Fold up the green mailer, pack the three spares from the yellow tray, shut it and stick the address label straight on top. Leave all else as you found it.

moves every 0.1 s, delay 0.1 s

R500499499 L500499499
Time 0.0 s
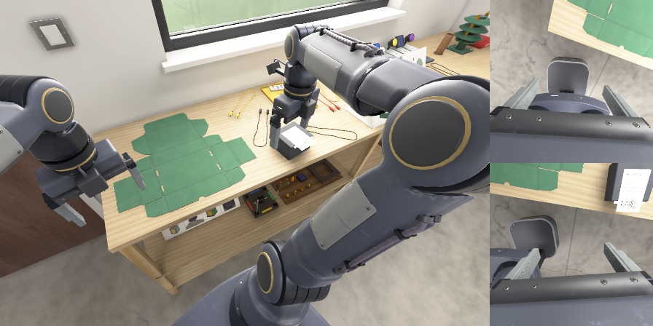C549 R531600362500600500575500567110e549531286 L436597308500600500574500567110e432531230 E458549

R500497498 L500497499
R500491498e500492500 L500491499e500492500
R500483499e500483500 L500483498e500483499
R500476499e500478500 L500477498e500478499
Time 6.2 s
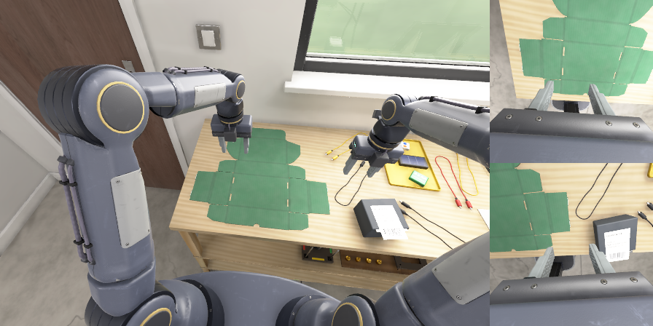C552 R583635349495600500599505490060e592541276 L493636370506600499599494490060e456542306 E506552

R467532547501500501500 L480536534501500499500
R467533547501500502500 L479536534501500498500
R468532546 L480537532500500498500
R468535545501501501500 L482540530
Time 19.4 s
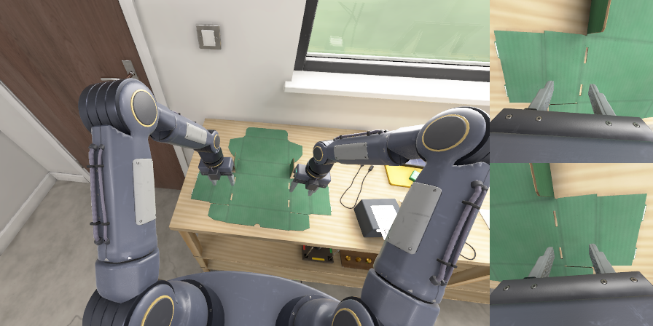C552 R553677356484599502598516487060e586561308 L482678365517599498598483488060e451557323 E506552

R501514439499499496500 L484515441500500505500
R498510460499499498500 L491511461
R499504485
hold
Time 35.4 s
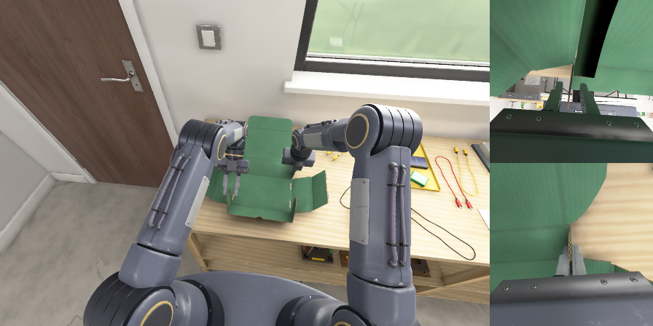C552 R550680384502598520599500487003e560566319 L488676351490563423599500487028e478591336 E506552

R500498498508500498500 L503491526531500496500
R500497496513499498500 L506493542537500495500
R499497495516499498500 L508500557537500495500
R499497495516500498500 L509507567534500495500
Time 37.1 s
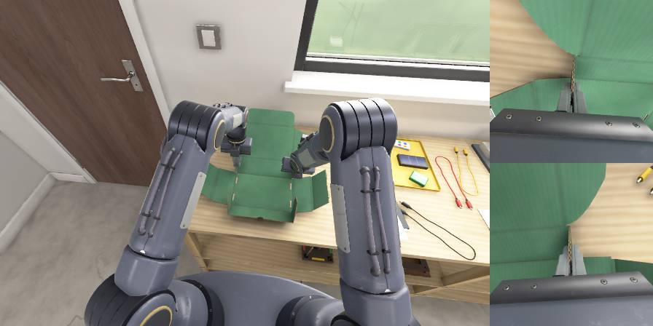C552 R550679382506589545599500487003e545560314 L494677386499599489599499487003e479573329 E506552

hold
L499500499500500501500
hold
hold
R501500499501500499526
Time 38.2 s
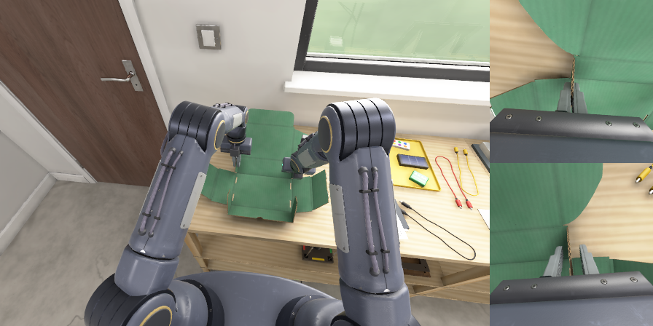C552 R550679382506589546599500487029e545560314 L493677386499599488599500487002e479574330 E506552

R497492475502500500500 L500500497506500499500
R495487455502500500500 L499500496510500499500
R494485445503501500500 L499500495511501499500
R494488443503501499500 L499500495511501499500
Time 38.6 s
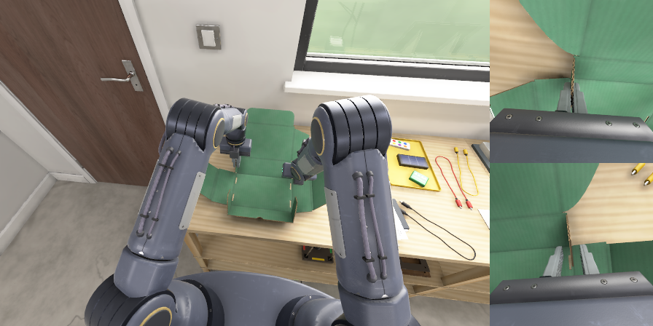C552 R549676372506588548599500488029e539555309 L493677385500600495599500487002e479570327 E506552

R493496445504501499500 L499500495511500498500
R492504445506500499500 L499500495511500498500
R492515448509500499500 L500500495511500499500
R494520456509500498500e438543496 L500500496510500499500
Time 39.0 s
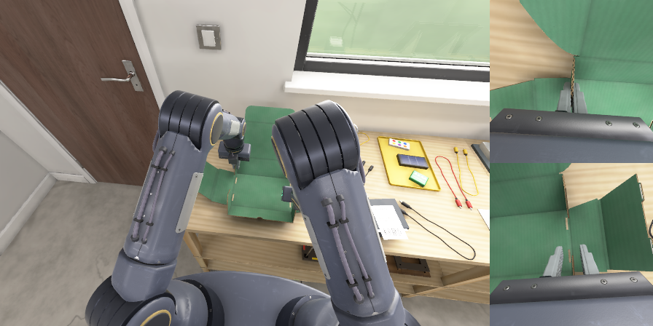C552 R546674349507584553599500487029e521552298 L493677384502599510599499487002e479563323 E506552

R497513475506500499500e461532498 L500500497
Re488512500
L501500500501500500500
R500500499500500500500
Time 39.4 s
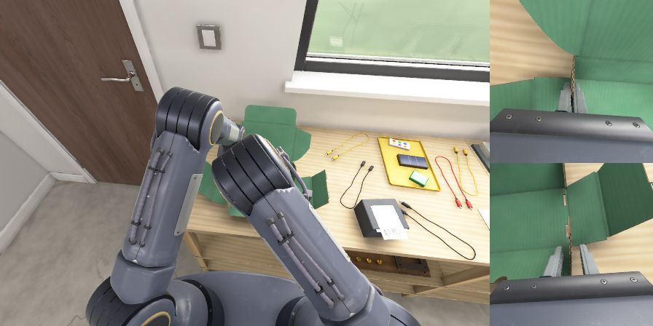C552 R545680337508579561599500486029e504564297 L493677383503598518599500487002e480560321 E506552

hold
hold
hold
R500499500500500500472
hold
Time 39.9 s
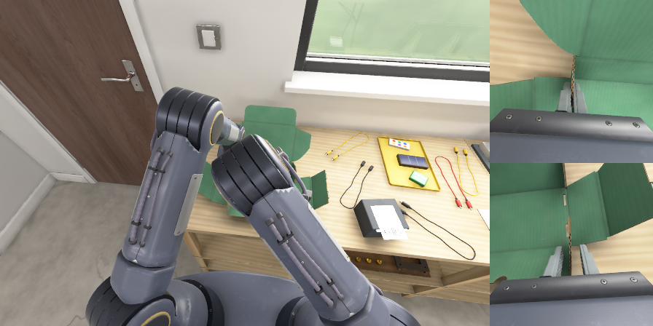C552 R544680337508579561599500486029e504564297 L493677383503598518599500487002e480560321 E506552

hold
hold
hold
hold
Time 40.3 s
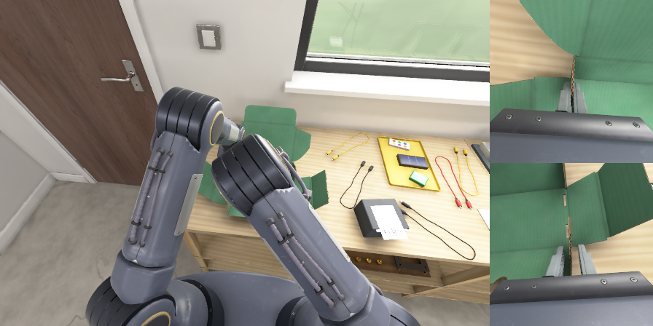C552 R544680337508579561599500486023e504564297 L493677383503598518599500487002e480560321 E506552

hold
R500500501493500501500 L498501499505500500500
R498500504482501502500 L496501498510500499500
R497500508474501503500 L494502498515500499500
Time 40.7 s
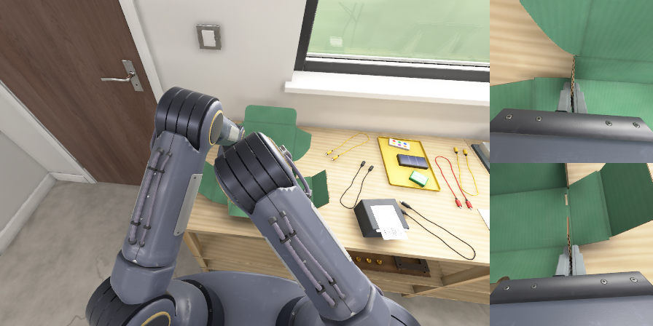C552 R544680337507580560599501487003e507561297 L493677383503598519599499487002e480560321 E506552

R497501511471500503500 L494503497517500498500
R499500513470500503500e598491522 L493503497517500498500
R498501515468501504500e582513527 L492504497517500498500
R496502515467501505500 L492505497518500498500
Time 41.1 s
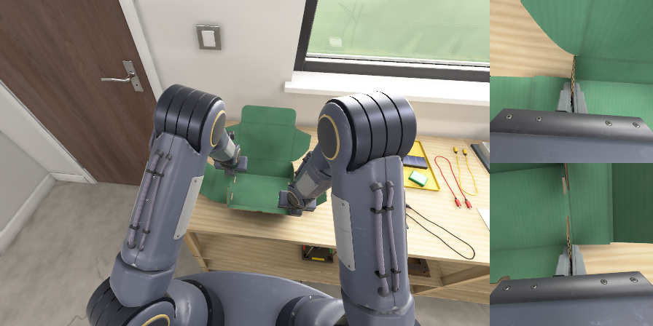C552 R543679342503598521599499487003e545548304 L491678382506590543599500487003e481557318 E506552

R495504512469501505500 L492506497517500498500
R494504509472501504500 L493506497517500498500
R495504505481501503500 L494507496517500498500
L496507496518499498500
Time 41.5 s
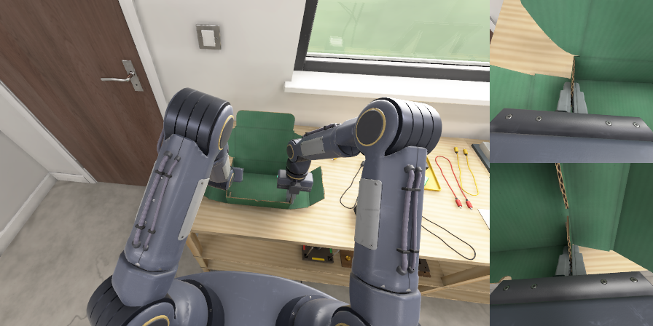C552 R542679347497598479599500487002e561562316 L488679380509577563599499486003e484560319 E506552

L498506496512499498500
hold
hold
R499502498499499500534
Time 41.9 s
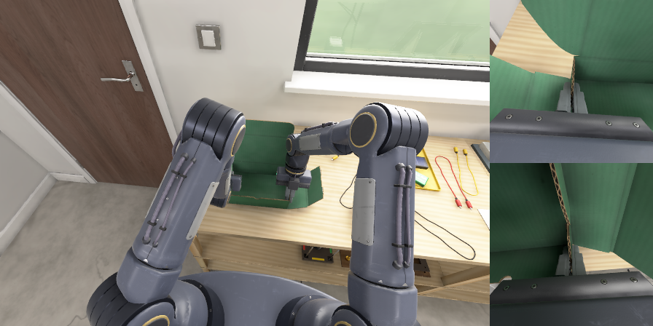C552 R541680349495595468599500486002e562565319 L487680379511563577599500486002e488566321 E506552

hold
R499502498500500500500
L499503499503499500500
hold
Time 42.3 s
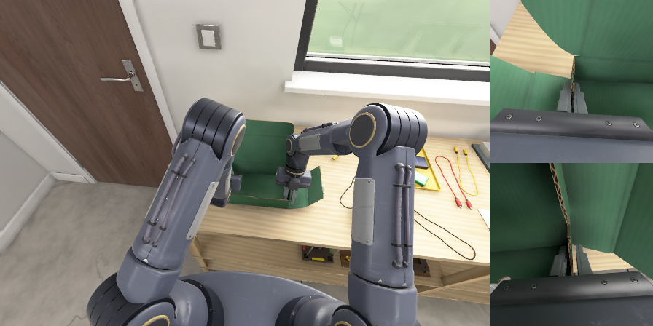C552 R541680348495595468599500486022e561566319 L487680379511563577599499486002e488566321 E506552

hold
R499498499
R501481501508499499500
R503456504519499498500
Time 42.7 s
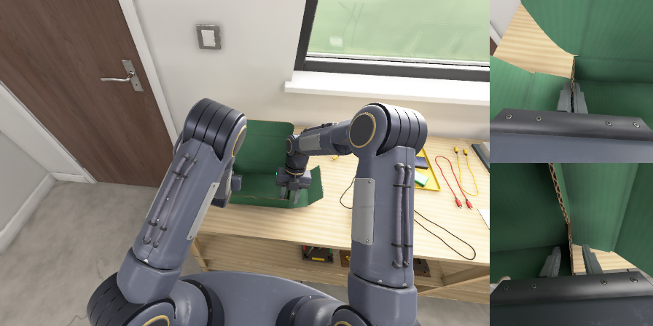C552 R541680348496595469599500487036e561566319 L487680379510563577599500487002e489566321 E506552

R514446507525499501500
R527450511524500507500
R542466515518501514500
R550483517511501518500
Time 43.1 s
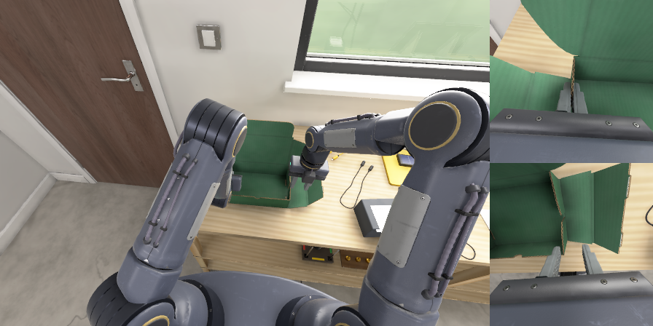C552 R547661352492600499599507488036e569546301 L487680379510562577599500487002e489566321 E506552

R555498516506501520500
R554510512502499521500
R548524509500498520500
R538537507498498518500
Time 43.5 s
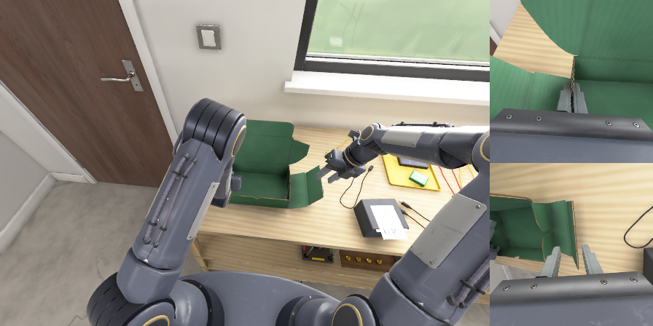C552 R572660359462592509591539490036e593552294 L487680379511563577599500487002e489566321 E506552

R515547508498499514500
R490552510499499508500
R474539509500500504500
R469517508501500502500
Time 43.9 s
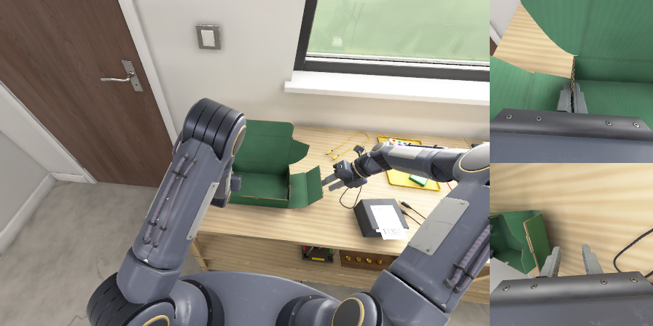C552 R575680363446584505583555491036e606573302 L487680379511563577599500487002e488566321 E506552

R472494506501500504500
R475481504501500507500
R473477503501500508500
R469479502502500509500
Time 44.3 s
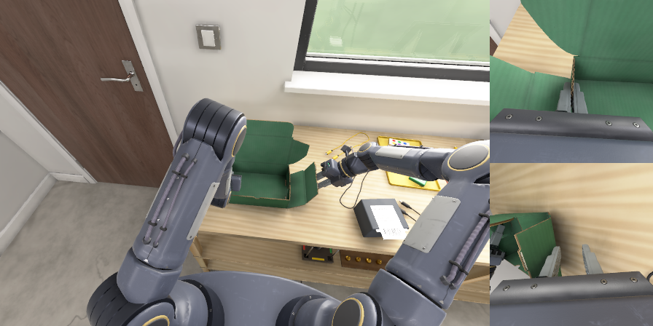C552 R565679365440580506580560491036e605577306 L487680379510563577599500487002e489566321 E506552

R465481503501500509500
R464483503501500508500
R464489503
R466498503500500500500
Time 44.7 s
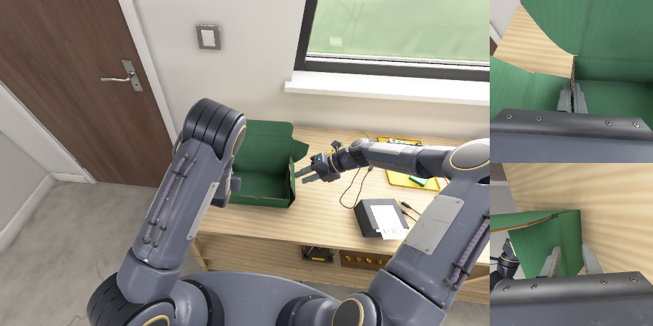C552 R550670367430571507571570492036e605575306 L487680379510563577599500487002e488566321 E506552

R475507502500502488500
R485513500501503473500
R492516499503504466500
R498517499507505466500
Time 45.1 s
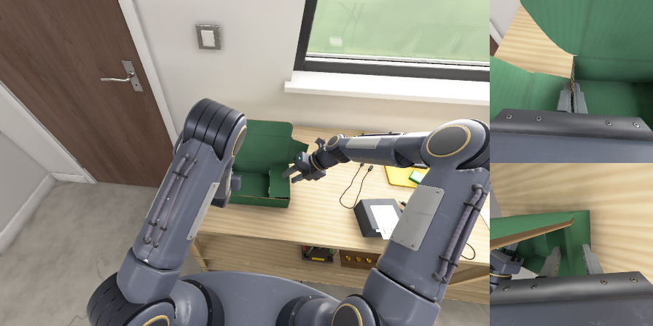C552 R541673368450586510586551491037e592568310 L487680379510563577599500487002e489566321 E506552

R503515499512505468500
R504514499518505471500
R506513499522505476500
R507511499526503481500
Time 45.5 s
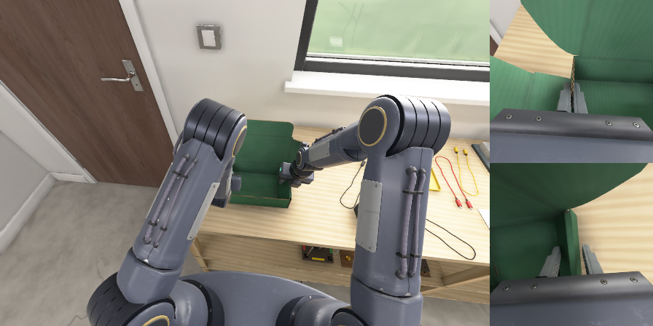C552 R541680368491595531599513489037e560556312 L487680379510563577599500487002e489566321 E506552

R508506500527502486500
R506502499518501492500
hold
hold
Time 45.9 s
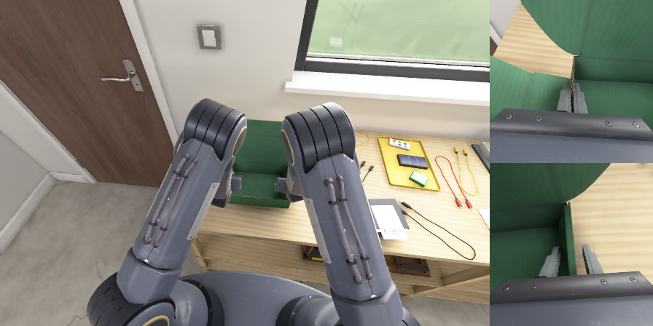C552 R543682368505581559599501489038e530560310 L488680379510563577599500487002e490566321 E506552

hold
R504499500500501499471
R504498500
R504498500
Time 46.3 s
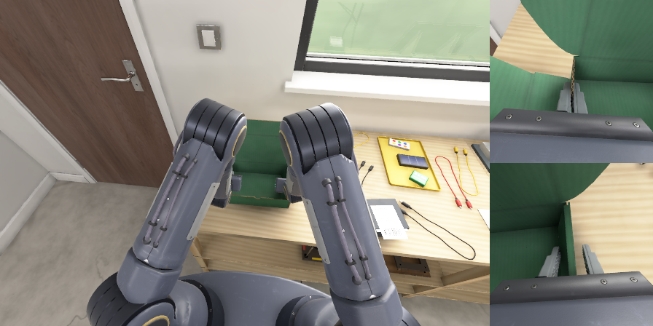C552 R543681368506581559599501489038e529560310 L488680379511563577599500487002e489566321 E506552

hold
hold
hold
hold
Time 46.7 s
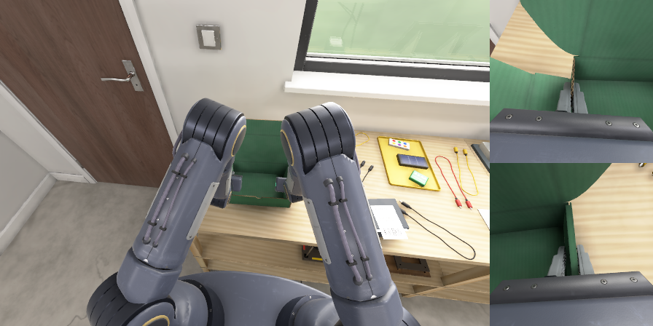C552 R543681368505580559599502489016e529559310 L488680379512563577599499486002e489566321 E506552

hold
hold
hold
R501509498499500499495
R501516498
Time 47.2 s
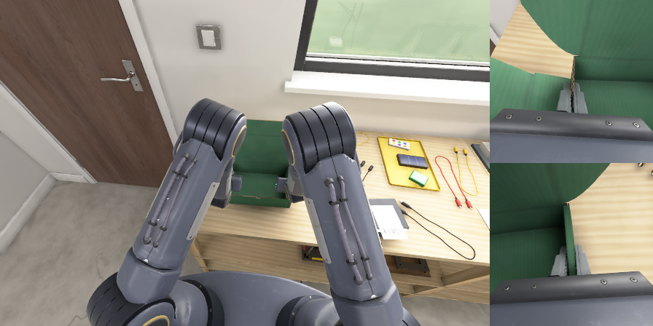C552 R543681368505580559599501489012e529560310 L488680379511563577599500486002e489566321 E506552

R501519498498501498500e489517509
R501518498e489515507
R501516499e492514507
R501516499499501499504e492515506
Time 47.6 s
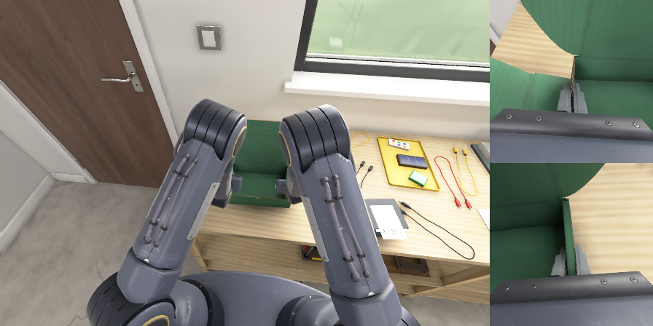C552 R544684368505581559599501490012e529562313 L488681379511562577599500486002e489567322 E506552

hold
R501515499500501499500
hold
hold
hold
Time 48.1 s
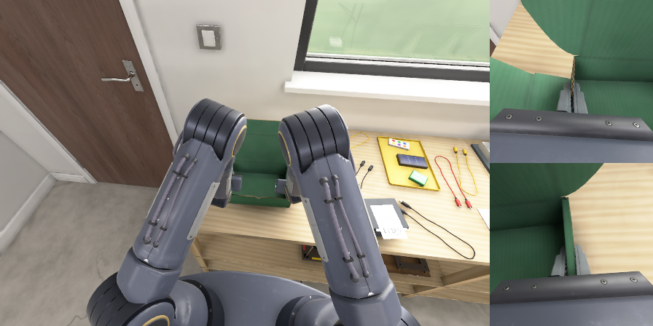C552 R544684368505581558599501490011e529562313 L488680379511562577599500486002e489567322 E506552

hold
R501506499500499499490
R501499500500498499500
R501497500
hold
R500498499502500499495
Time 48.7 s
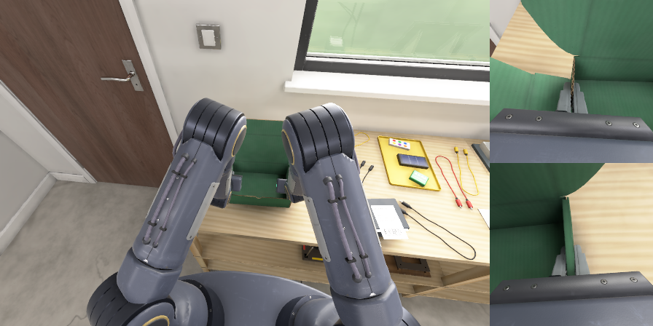C552 R544683368504582557600500492009e530561312 L488680379511562577599499486003e489566321 E506552

R500499499502500500495
hold
R500499500
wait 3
R500504500
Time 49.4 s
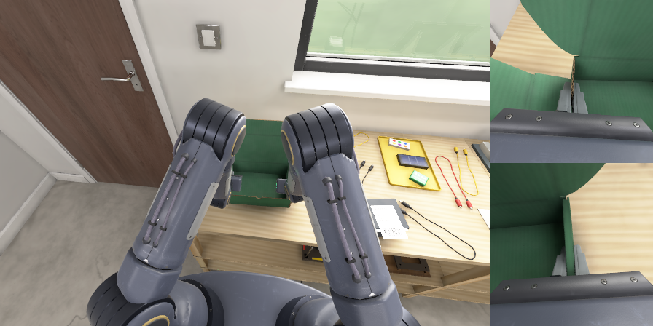C552 R544683367505582557600500492009e529561311 L488680379511562578599499486002e489566321 E506552

R500510500
R501512499
R501514499
R501514499
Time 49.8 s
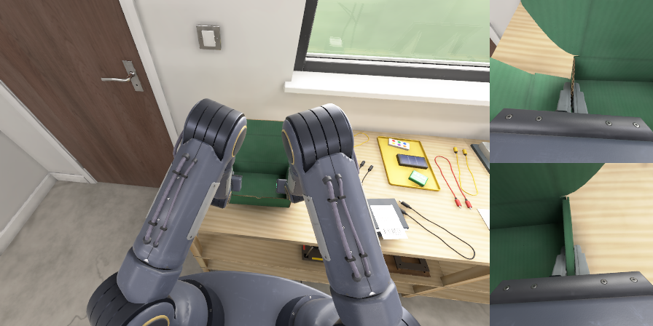C552 R544684368504582557600500492009e530562313 L488680379511562577599500486002e489567322 E506552

hold
hold
R501514499501500500510 L499503500502499500534
hold
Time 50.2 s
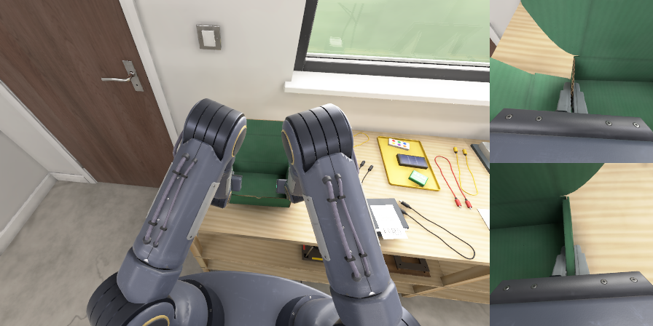C552 R544684368504582558600500492009e530562313 L488680379511562577599500486002e489567322 E506552

hold
hold
R501514499501500499505
R500512500502500499492
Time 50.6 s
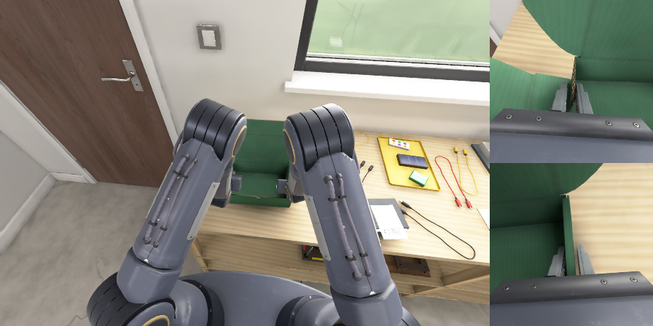C552 R544684368504582557600500492019e531562313 L488680379511562578599500486013e489567322 E506552

R500511500 L500503499
hold
hold
hold
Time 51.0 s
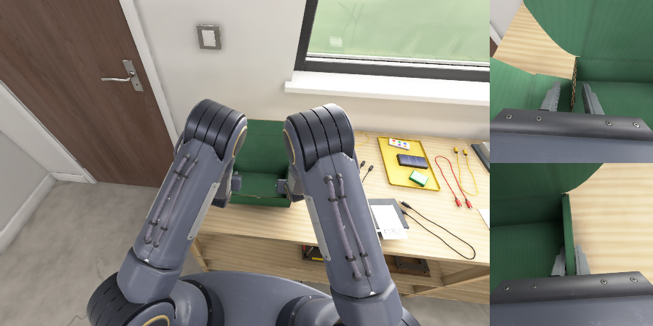C552 R544685368505583555600500492011e531562313 L487680380510562578599500487036e489567322 E506552

L500498495498500500500
R501511502 L498481483487498501500
R501512503 L496462471477496502500
R501513504 L491455472470497500500
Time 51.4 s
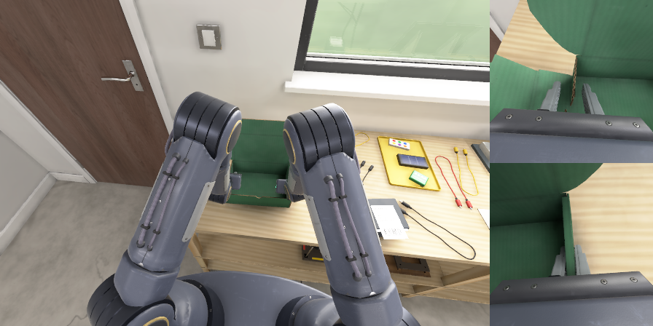C552 R544685368505583555600500492011e531562313 L487675375508572569599499489036e487561318 E506552

R501513505 L485460480468499498500
R501514505 L476467489469501495500
L467478496472503490500e429490502
L459487502475504485500e434505512
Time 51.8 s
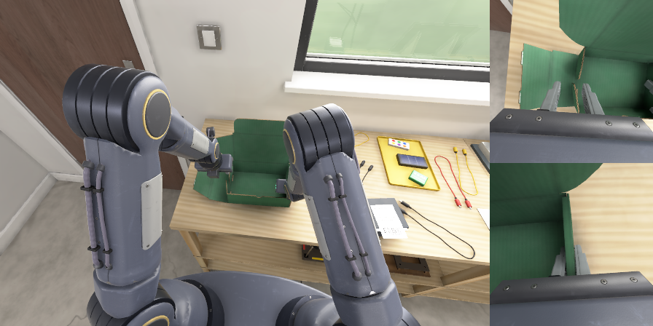C552 R544685368505583555600500492011e531562314 L479660368512594532599490492036e465541305 E506552

R501512506 L456498505480504483500e441517519
R501510506 L451510508484504482500e445528525
R501508506505500500500 L451524511488504482500
R501506506 L453536514491503483500
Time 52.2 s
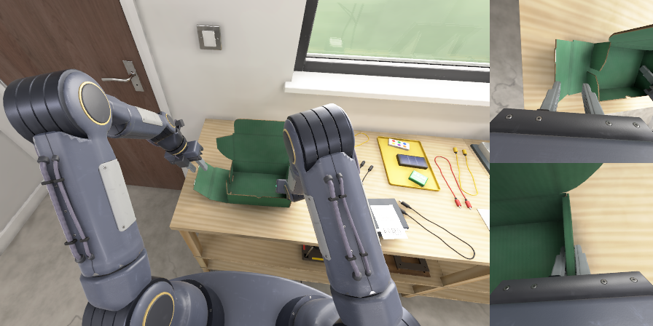C552 R544685368505583555600500492011e531562314 L459661370537593505593464492036e440547312 E506552

R501506506 L475544513494502486500
L509550510497501490500
R502507503 L532541506499501493500
L536520503500500497500
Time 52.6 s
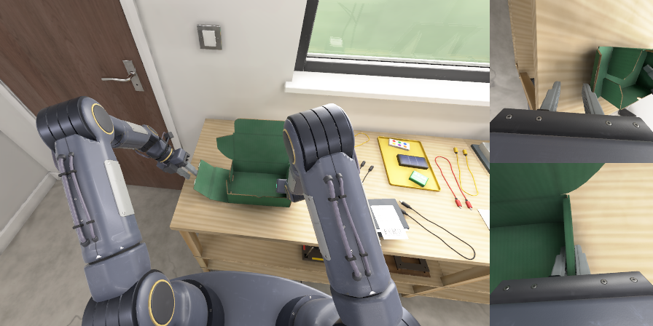C552 R544685368504582556600500492011e531562313 L452678374553585496584447493036e427568326 E506552

L532499502500500497500
R500507502 L531484499499500493500
L529478498499499491500
L531480497500500491500
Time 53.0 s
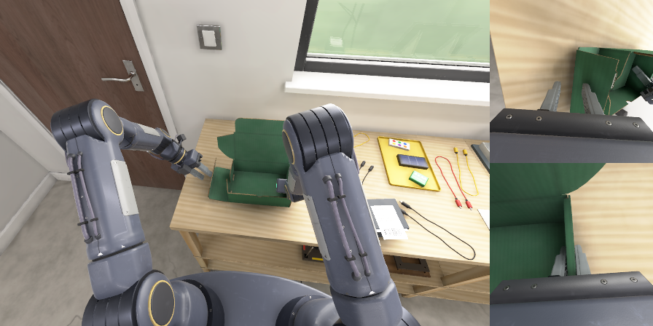C552 R544685369505582557600500492012e531562313 L465680375559580495580440493036e428572329 E506552

L536481496500500491500
L536481496499500493500
L536487497499500495500e512494501
L536497497500500499500
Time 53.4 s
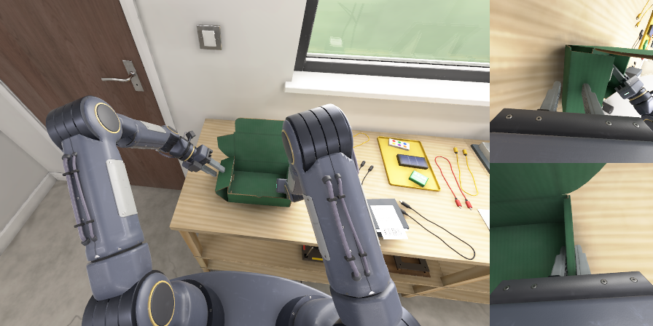C552 R544685369505582557600500492012e531562313 L480671374570571494571430494036e429569327 E506552

L529508497502499510500
L517514497505497524500
L506516498510495534500
L501517499515494536500
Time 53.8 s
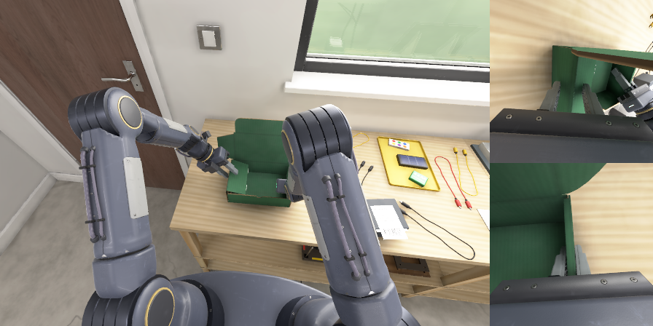C552 R544685369505582557600500492012e530563313 L490675373553585500585447493037e441565328 E506552

L499517500521494531500
L496516501527494526500
L494514501531495520500
L492510501532497512500
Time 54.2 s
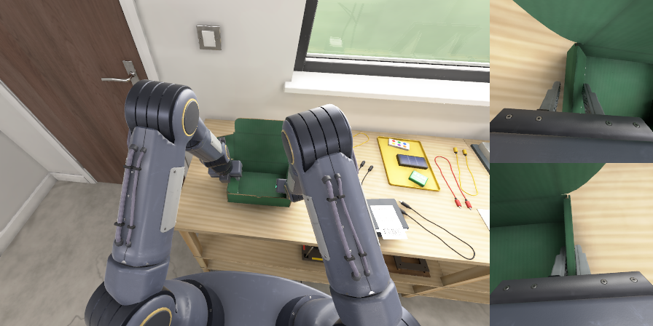C552 R544685369505582557600500492011e530563313 L489681373516595528599485492037e470556321 E506552

L491507500524499506500
L493504499512499503500
L496503499
hold
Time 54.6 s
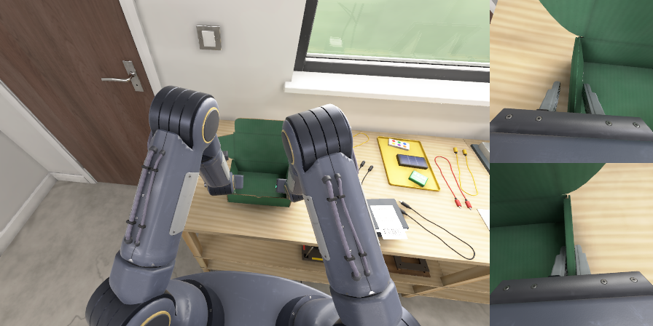C552 R544685369505582557600500492011e530563313 L488683373505580560600499492037e478559322 E506552

hold
L499500502499501501470
L501499504
L501498505
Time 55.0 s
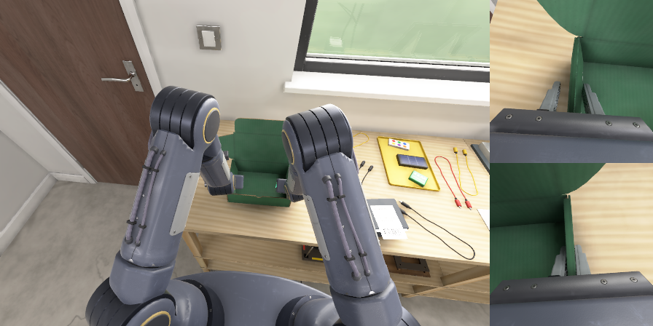C552 R544685369505582557600500492011e530562313 L488683374506580559600500491037e478559321 E506552

L499499502499500500500
hold
L496500501
hold
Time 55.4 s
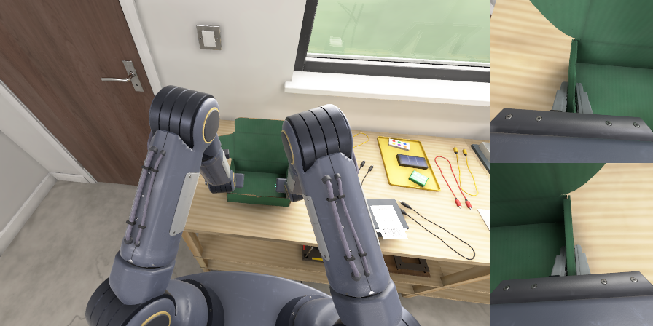C552 R544685369505582557600500492011e530563313 L489682374506581559600499491012e478559321 E506552

hold
hold
hold
L500508500
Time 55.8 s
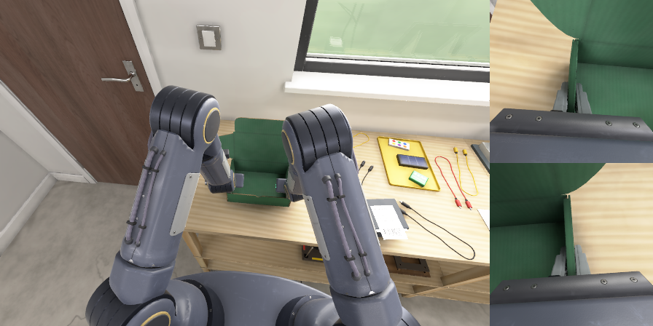C552 R544685369505582557600500492011e530563313 L488682374506581559600500491011e478559321 E506552

L500516500
L500518500
L501519499499500500496
L501518499
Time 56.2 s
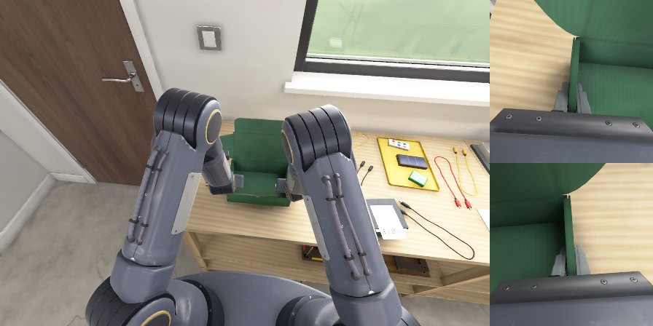C552 R544685370505582557600500492011e530563314 L488685375505581559600500491010e478561323 E506552

L501516500
hold
hold
hold
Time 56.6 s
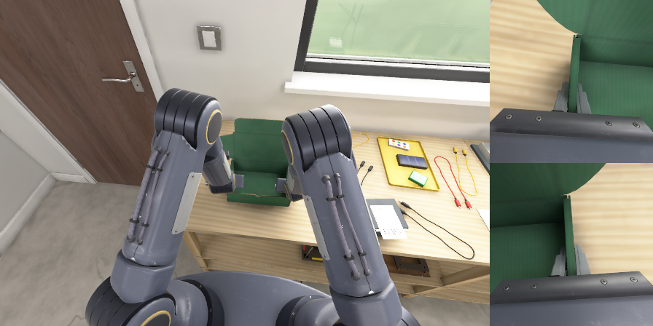C552 R544685370505582557600500492011e530563314 L488685375505581558600500491009e479561323 E506552

hold
R501507500502499500519 L501516500502500500521
hold
hold
hold
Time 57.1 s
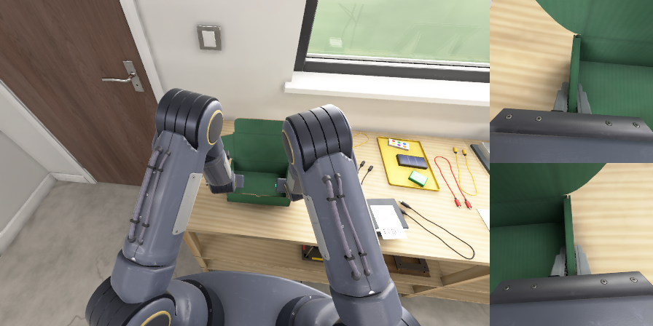C552 R544685370505582557600500492020e530563314 L488685375505582557600500491017e479561323 E506552

hold
hold
L500515502504500500500
L499516503
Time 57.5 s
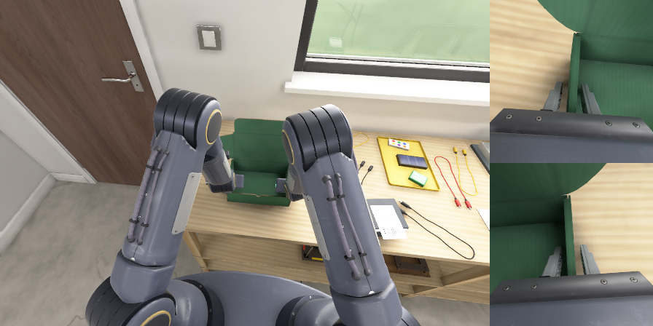C552 R544685370505582557600500492030e530563314 L488685375505583556600499491030e479561323 E506552

L498517503
hold
R502495499501500500500 L498504502504500500500
R503475498499501500500 L498482500502500500500
